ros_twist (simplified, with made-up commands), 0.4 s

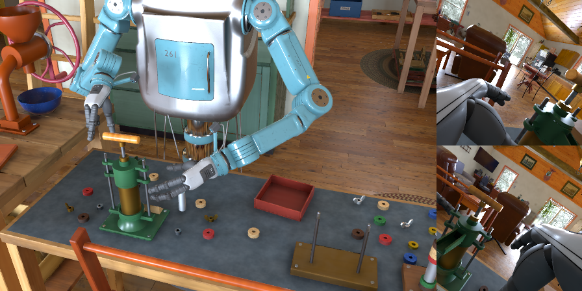R 445 -129 225, 31 18 -93, 95 0 32, 70, tips 16 -12 123, 15 103 125, 6 43 74. L 529 92 168, 6 -94 -34, -100 -6 0, 96, tips 15 12 123, 24 -104 125, 6 -106 125. Base. Camera 1319 493 788, -82 -26 -51, -30 95 0

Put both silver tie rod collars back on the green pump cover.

right_twist: {linear: {x: 0.000, y: 0.000, z: 0.000}, angular: {x: 0.00, y: 0.00, z: 0.00}}
right_gripper: {position: 0.070}
right_thumb: {thumb_x: 0.000, thumb_y: 0.000, thumb_z: 0.000}
right_index: {index_x: 0.000, index_y: 0.000, index_z: 0.000}
right_middle: {middle_x: 0.000, middle_y: 0.000, middle_z: 0.000}
left_twist: {linear: {x: 0.000, y: 0.031, z: 0.011}, angular: {x: 0.00, y: 0.00, z: 0.00}}
left_gripper: {position: 0.096}
left_thumb: {thumb_x: 0.000, thumb_y: 0.000, thumb_z: 0.000}
left_index: {index_x: 0.000, index_y: 0.000, index_z: 0.000}
left_middle: {middle_x: 0.000, middle_y: 0.000, middle_z: 0.000}
cmd_vel: {linear: {x: 0.000, y: 0.000}, angular: {z: 0.000}}
